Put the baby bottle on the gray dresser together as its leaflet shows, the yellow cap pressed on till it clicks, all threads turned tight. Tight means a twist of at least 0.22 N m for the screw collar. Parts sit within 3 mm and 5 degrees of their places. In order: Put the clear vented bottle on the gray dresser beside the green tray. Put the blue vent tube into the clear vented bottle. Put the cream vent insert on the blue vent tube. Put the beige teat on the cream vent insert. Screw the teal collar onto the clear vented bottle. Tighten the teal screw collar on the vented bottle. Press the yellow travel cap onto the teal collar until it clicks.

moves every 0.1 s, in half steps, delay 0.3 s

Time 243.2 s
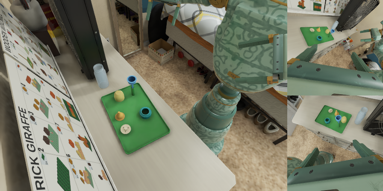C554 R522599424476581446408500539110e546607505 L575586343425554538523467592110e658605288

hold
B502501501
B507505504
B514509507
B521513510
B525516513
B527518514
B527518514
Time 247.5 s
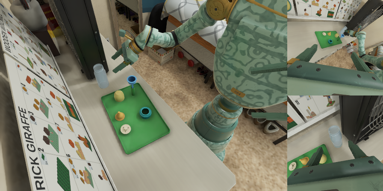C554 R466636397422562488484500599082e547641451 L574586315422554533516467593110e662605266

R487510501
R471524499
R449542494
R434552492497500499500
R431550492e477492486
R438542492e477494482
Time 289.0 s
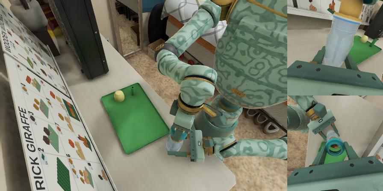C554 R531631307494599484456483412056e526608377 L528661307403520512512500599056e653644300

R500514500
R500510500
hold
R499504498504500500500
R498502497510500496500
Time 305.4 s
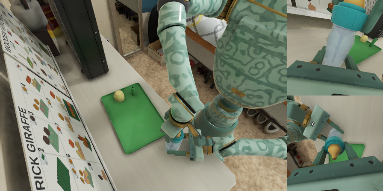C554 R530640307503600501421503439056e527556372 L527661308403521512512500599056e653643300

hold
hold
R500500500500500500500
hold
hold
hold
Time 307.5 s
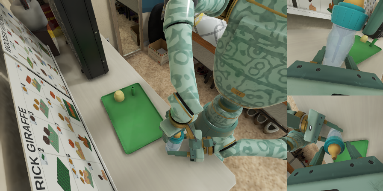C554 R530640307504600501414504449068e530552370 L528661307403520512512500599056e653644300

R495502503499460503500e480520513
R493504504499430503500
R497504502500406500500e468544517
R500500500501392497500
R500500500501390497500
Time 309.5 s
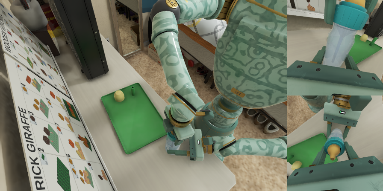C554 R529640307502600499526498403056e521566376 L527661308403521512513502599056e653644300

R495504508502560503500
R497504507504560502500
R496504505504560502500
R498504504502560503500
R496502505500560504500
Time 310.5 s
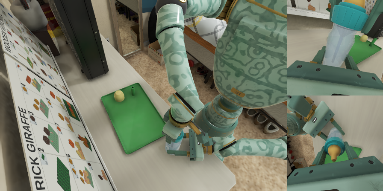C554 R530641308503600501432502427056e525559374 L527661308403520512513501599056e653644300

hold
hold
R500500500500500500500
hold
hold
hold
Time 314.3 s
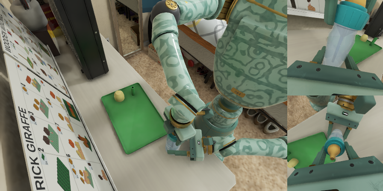C554 R530641307502600500535499406057e521567376 L528661308403521512513502599056e653644300

R497504507504556502500e510478494
R497504507502564503500
R497504507502562503500
R497504507503560501500
R499504506503560501500
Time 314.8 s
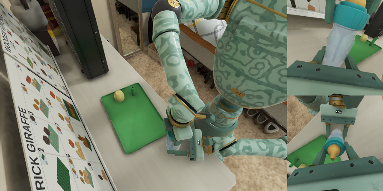C554 R530641307502600500509499400056e522565375 L527661308403521512513501599056e653644300

R499504506502560503500
R498502504502560503500
R498502504501560502500
R497502502501556502500
R497502502500550504500
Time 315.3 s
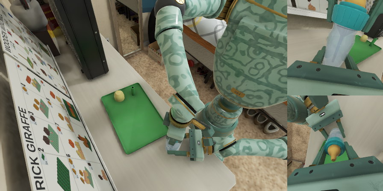C554 R530641307502600500458501409056e524561374 L528661308403520512513500599056e653644300

R497502502500538504500
R495500503499522503500
R494500502
hold
hold
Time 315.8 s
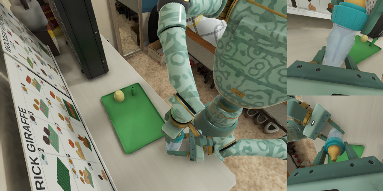C554 R530641307503600501426502433056e526558373 L527661308403521512512500599056e653644300

R500500500500500500500
hold
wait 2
R500500500500500500500
hold
hold
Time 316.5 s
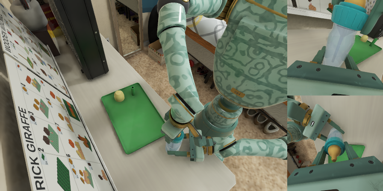C554 R530641307503600500426503433056e526558373 L527661307403521512512500599056e653644300

hold
R500500500500502500512
hold
hold
hold
R501498502500498500500
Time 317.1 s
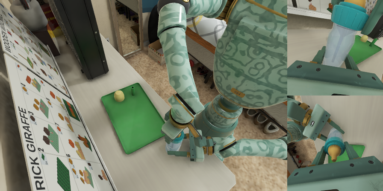C554 R530641307503600501425503433068e526558372 L528661307403521512512500599056e653644300

R499498503499478503500
R497500502499452503500
R497502502500422500500
R498502501501398497500
R501500502501388497500
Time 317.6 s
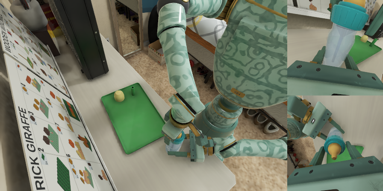C554 R530641307502600501433502426068e526558373 L528661307403520512512500599056e653644300

R501500502501390497500
R504500502502404499500
R500502504502422499500
R500502504502454499500
hold
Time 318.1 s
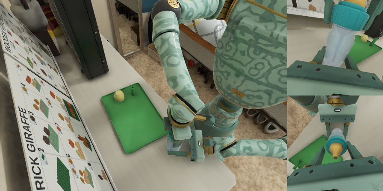C554 R529641307502600500517500401069e522565375 L528661307403521512512501599056e653644300

hold
hold
R499502506503500501460
R499502506503500501460
R499502506503500501460
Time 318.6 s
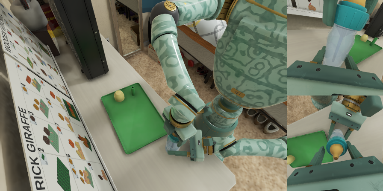C554 R530641307501600500543499410069e520568376 L528661307403521512512501599056e653644300

R498504508503502501490
R498504508503514501490
R498504508503538501490
R498504508504558502500
R497504507504562502500e511478491
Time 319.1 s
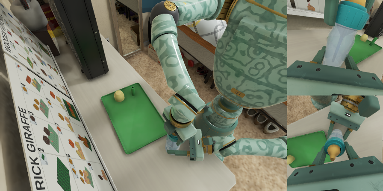C554 R530641307502600499543498410057e520568376 L527661308403521512513502599056e653644300

R499504506504562502500
R499504506503560501500
R499502506501560502500
R499502506501560502500
R499502506501560502500
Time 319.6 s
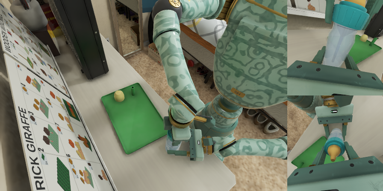C554 R530641307502600500495500400057e522564375 L527661308403521512513501599056e653644300

R499502503501560502500
R498500504502556503500
R498500504502550503500
R497500502499536503500
R497500502499520503500
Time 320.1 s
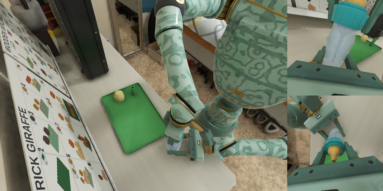C554 R530641307502600500447501415056e524561374 L528661308403521512512501599056e653644300

hold
hold
R500500500500500500500 L500500500500500500500
hold
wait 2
R500500500500500500522 L500500500500500500510
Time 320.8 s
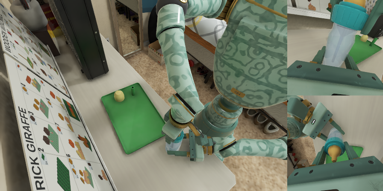C554 R530641307502600500431502428056e525559373 L527661307403521512512501599056e653644300

hold
hold
hold
R501498502 L501498502
R503494498 L503496501
R506490491498500501500 L502494499503500501500
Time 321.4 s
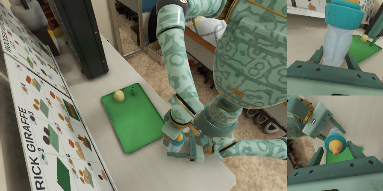C554 R530641307503600501431502428078e525559373 L527662307403521512513501599066e653644300

R510488486497492502500 L501496497
R510488486497478499500
R509490492499452498500
R503496498500426500500
R503500501500406500500
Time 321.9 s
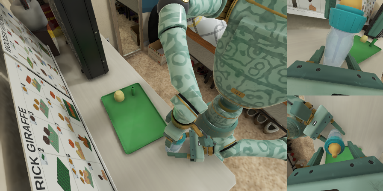C554 R531640305502600499434500425078e526558372 L528661307403521512512499599066e653644299

R501500502500398500500
R501500502500396500500
R500500500500394500500
R502500499500394500500
R500500500500392500500
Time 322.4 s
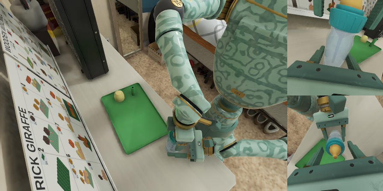C554 R532639305502600499503499400078e523564373 L527661307403521512513500599066e653644299

R501500502500398500500
R501500502500402500500
R503498501500408500500e497518502
R500498500500416500500
R500500500500430500500
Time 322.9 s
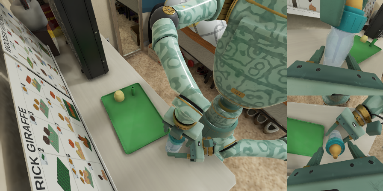C554 R532639305502600499582498443078e521572375 L527661307403521512513500599066e653644299

R500500500500444500500
R501500502500462500500
R501498502500478500500
hold
R500500500500498500500
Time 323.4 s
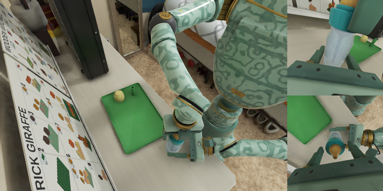C554 R532639305502600499600498505078e520576376 L527661307403521512513500599066e653644299

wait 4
R503498501
L503498501
hold
R501498502
hold
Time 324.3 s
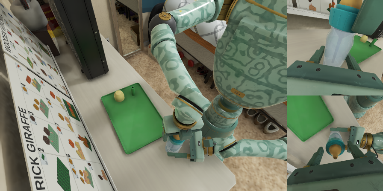C554 R532639305502600499599498511078e520577376 L527661307403521512513500599066e653644299

hold
R500500500500500500460 L500498500500498500460
R500500500500500500460 L500498500500498500460
R501500502500500500460 L501498502500500500490
R501498502500500500490 L501498502500500500490
R501498502500500500490 L500498500500500500490
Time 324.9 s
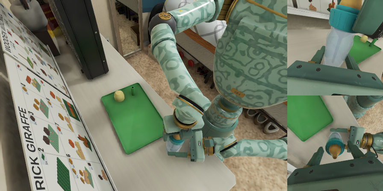C554 R532639305502600499599498511073e520577376 L528661307403521512512500599055e653644300

R501500502500500500490
R501500502500508500500 L500500500
R501500502500532500500
R502498499500554500500 L500502500
R502498499500560500500
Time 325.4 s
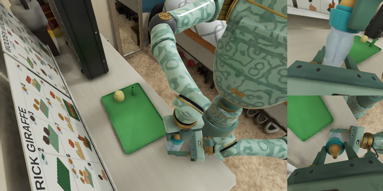C554 R532639305502600499599498511055e520577376 L528661307403521512512500599055e653644300

R503498501502558499500
R501498502500558500500 L500504500500500500500
R503498501500558500500
R503498501500556500500
R500500500501558497500
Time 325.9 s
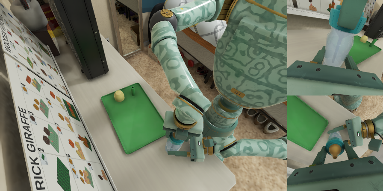C554 R532639305502600499595498469055e520574375 L528661307403520512512500599055e653644300

R500500500499558498500 L500504500
R503498501499558498500
R503498501500556500500
R502498499500556500500e507482496
R502498499499556498500
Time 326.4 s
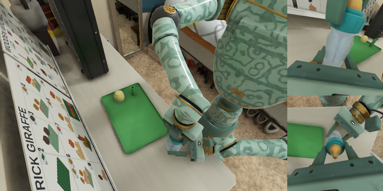C554 R532639305502600499567498426055e521570375 L528661307403520512512500599055e653644300

R503498501499558498500
R503498501499558498500
R502498499499556498500
R500500500500480500500 L500500500500498500500
hold
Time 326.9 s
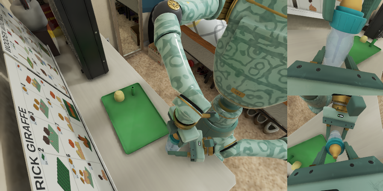C554 R532639305502600499522499402055e522566374 L528661307403520513513499599055e653643299

hold
R499500503
hold
R498500501500496500521
hold
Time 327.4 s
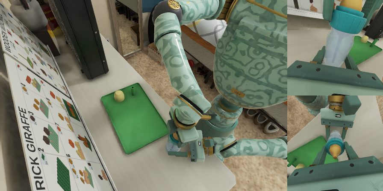C554 R532639305502600499519499402055e522566374 L528661307403520511511500599055e653644301

hold
hold
R501490502501496502500
R501476502500488504500
R501452502502474506500
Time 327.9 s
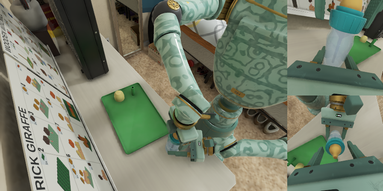C554 R532639305502600499521499402076e522567374 L528661307403520512513499599055e653644299

R498424504504458510500
R491410513506444513500
R479412527509436514500
R462442548511432514500
R446490565513430513500
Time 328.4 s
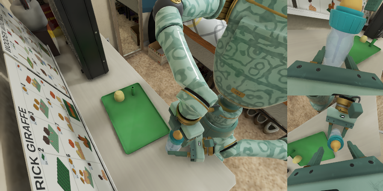C554 R532630305498600500538501407076e523562375 L528661307403520513513499599055e653643299

R435526574517428513500
R435540574520428513500
R439540572521428515500
R439540572523428514500
R439540569525430513500
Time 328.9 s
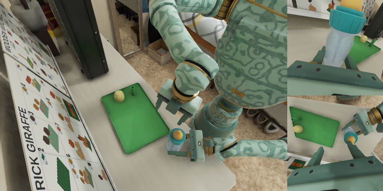C554 R521620318484599503584515447076e516559386 L528661307403520513513499599055e653643299

R438540567528430511500
R440540566531430511500
R440538566531432511500
R440538566532432510500
R438540567535434511500
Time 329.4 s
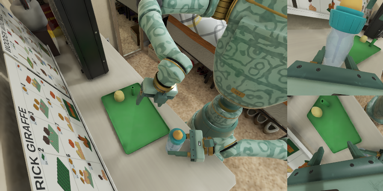C554 R505631337469595507595530512076e508569402 L528661307403520513513499599055e653643299

R437544568538434512500
R436546571539436509500
R438546570539440509500
R438550567538446507500
R451544554530458507500
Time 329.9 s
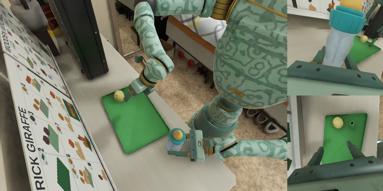C554 R489642355455588511565525572076e505579418 L528661307403520513513499599055e653643299

R469528536519474504500
R485514517508486502500
R492508510506494501500
R496504505503496501500
hold
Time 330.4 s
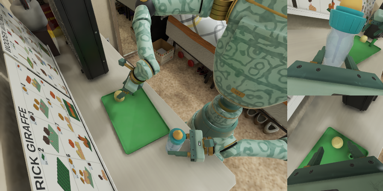C554 R475653370445582514528503596076e506585430 L528661307403520513513500599055e653643299

R500500500
hold
hold
hold
R494512502
R486526504
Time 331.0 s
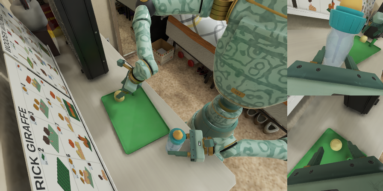C554 R474654372444582514524500597076e506586431 L528661307403520513513499599055e653643299

R478546507
R474558507
R483550506
R492534503
R500518500
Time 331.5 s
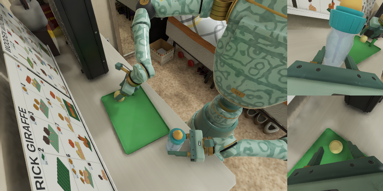C554 R471661373444582514525500597076e506588430 L528661307403520513513499599055e653643299

R500508500
R500502500
hold
hold
hold
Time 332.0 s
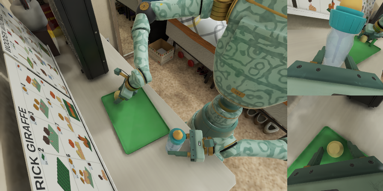C554 R469668373444581514524500597076e507592429 L528661307403520513513499599055e653643299

R501500502500500500462
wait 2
R500498500
R500488500500496500500
R500472500500492500500
R506448494500482500500e499470524
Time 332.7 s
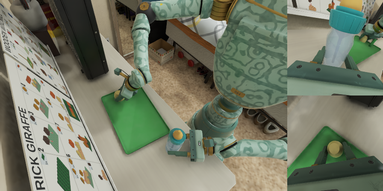C554 R469668373444581514524500597046e507592429 L528661307403520513513499599055e653643299

R515420486500468500490
R531410471500456500500
R552420455500450500500
R570436442500448500500
R575448439500448500500
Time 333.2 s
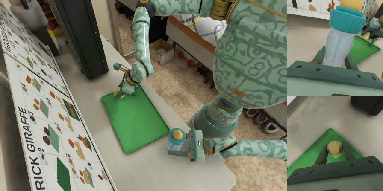C554 R470658372442581506511501599045e507586434 L528661307403520513513499599055e653643299

R577452438500446500500
R575454439499446498500
R575456439501446497500
R573456440500446500500
R574454441499446498500
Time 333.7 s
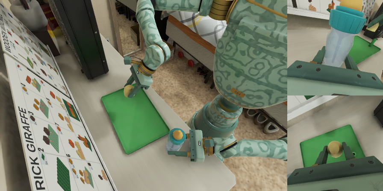C554 R486641358445581479465500594045e507582438 L528661307403520513513499599055e653643299

R574454441499448498500e497480476
R578452439499448498500e496476467
R583452436499448498500
R585460432499448498500
R585470428500450500500
